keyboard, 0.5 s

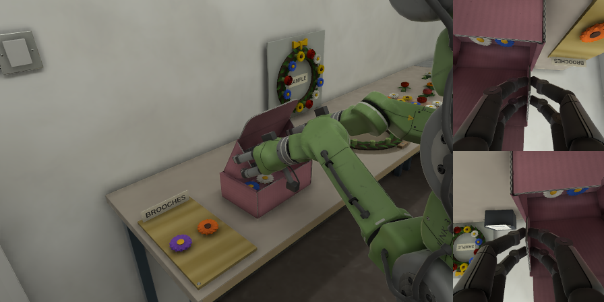R 159 385 819, -53 49 70, -81 -3 -59, 0, tips 18 -8 146, 18 6 146, -18 7 146, -18 -7 146. L 12 385 697, -59 49 65, -73 2 -68, 0, tips 19 8 146, 18 -6 146, -18 -7 146, -18 7 146. Base. Camera 516, -4 45 89, 100 8 0

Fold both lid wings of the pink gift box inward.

R> d4 f14 s6 i7 q1 j5 z4 thumb 0 -13 5 index 0 13 5 middle 0 16 7 ring 0 -15 6 L> d6 f14 s6 i6 e1 j6
